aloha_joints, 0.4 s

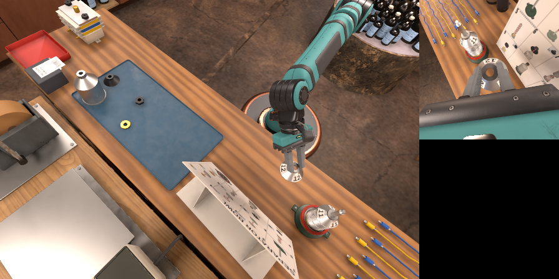R joints -21 -8 100 41 69 110, 561 338 250, 9 69 -72, 99 -12 0, 30. Base. Camera 961 377 874, -31 -35 -88, -84 53 8
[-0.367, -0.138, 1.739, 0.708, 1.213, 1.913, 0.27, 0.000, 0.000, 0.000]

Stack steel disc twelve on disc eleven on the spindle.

[-0.576, -0.097, 1.671, 0.651, 1.104, 2.100, 0.19, 0.000, 0.000, 0.000]
